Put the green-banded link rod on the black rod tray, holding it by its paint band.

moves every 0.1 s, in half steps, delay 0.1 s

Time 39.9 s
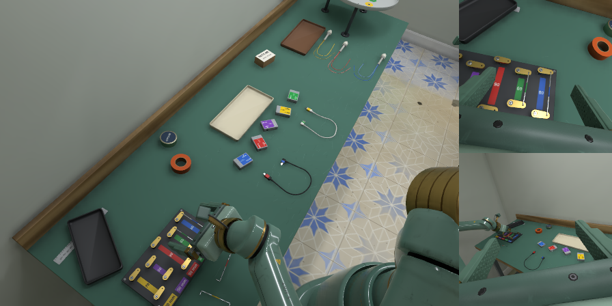C553 R645601401400508494494495600110e753634372 L495680329438567540554499584110e552627240

Le498500502
hold
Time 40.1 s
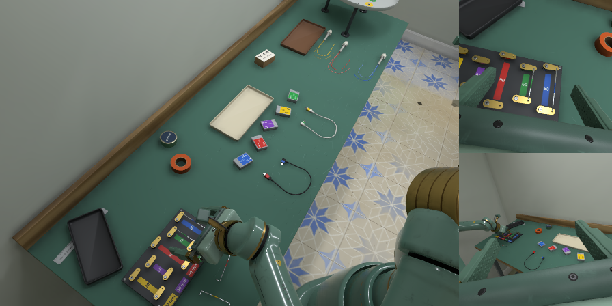C553 R645601401400508494494495600110e753634372 L495680328438568539553500585110e552627240

hold
L500500500
L498502500500500500460
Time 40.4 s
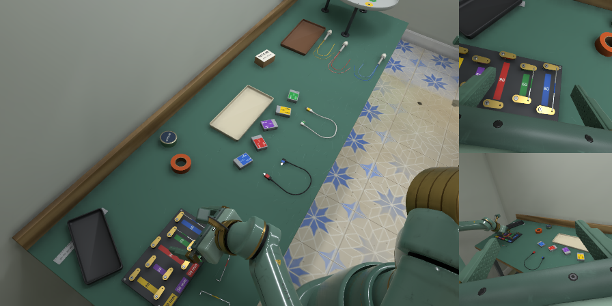C553 R645601401400508494494495600110e753634372 L495680328438568539553500585110e552627240

L496504502500500500460
L494508502500502500460
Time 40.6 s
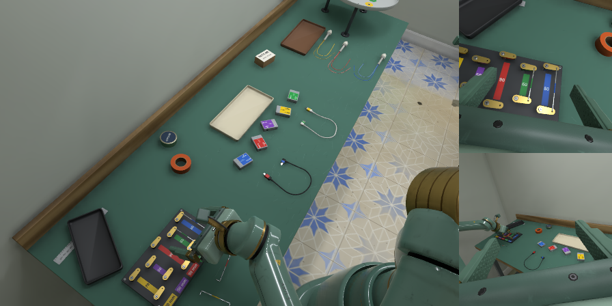C553 R645601401400508494494495600110e753634372 L495681328438568539553500585077e552627241

L490514502500502500460
L490520502500500500475
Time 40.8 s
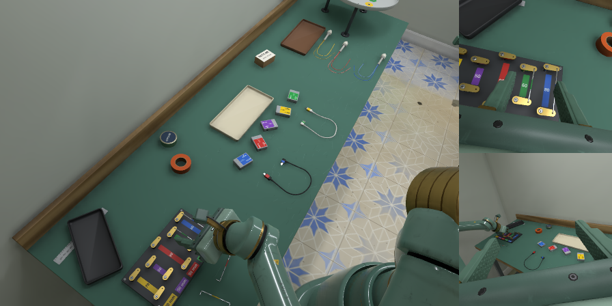C553 R645601401400508494494495600110e753634372 L494682329438568539554500584038e551627241

L492522504
L492520504
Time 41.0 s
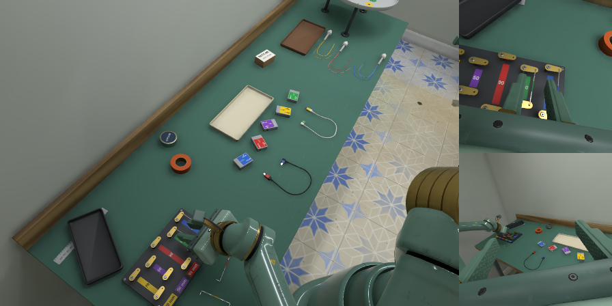C553 R645601401400508494494495600110e753634372 L493684329438568539554500584028e551628242

L494516502
L496514500
